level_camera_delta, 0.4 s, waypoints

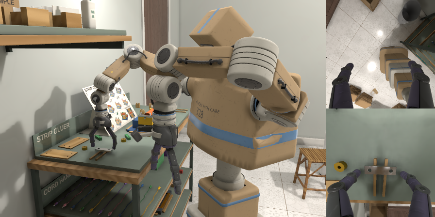R -290 500 1292, 1 100 0, 96 -1 -29, 94, tips 0 -56 146, 0 55 147. L 1 359 700, 0 100 0, -42 0 91, 126, tips 0 75 146, 0 -74 147. Base. Camera 1354, 0 24 97, 100 1 0

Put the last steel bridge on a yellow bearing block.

R500517500500500500501t500500500i500500500 L500500500 B500500500
